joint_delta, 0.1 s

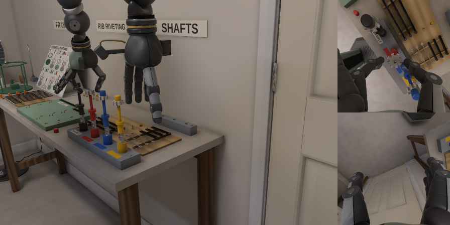R joints -39 133 22 112 -55 21 52, 483 -373 274, 0 0 -100, 0 100 0, 126, tips 0 -75 145, 23 74 147, 0 74 147, -23 74 147. L joints 115 7 -124 122 -67 8 3, 401 100 212, 6 25 -97, 97 -24 -1, 40, tips 0 30 144, 23 -102 130, 0 -28 147, -23 -101 131. Torso joints 834. Base. Camera 325 -989 465, 30 90 -32, 94 -33 -4

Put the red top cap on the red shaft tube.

R500500500501500500500500 L528518516510488528490497t500498500i500500500m500503500r500498498 B500500500
